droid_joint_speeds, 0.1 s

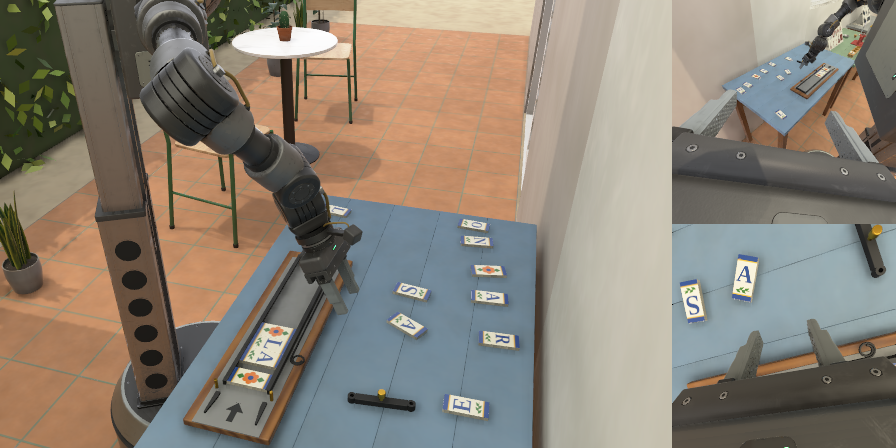R joints 36 90 -87 116 -22 -38 -50, 324 -579 87, 36 -23 -90, -55 -84 0, 56. L joints 18 64 27 140 -64 41 -98, 340 258 495, 16 -93 -33, -98 -11 -17, 110. Torso joints 905. Camera 102 -1443 798, 19 83 -53, 97 -23 0

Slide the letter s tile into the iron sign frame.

[0.38, -0.58, 0.36, -0.28, -1.13, -0.02, 0.67, 0.49, -0.01, 0.00, 0.01, 0.00, 0.00, 0.00, -0.01, 0.00, 0.000]
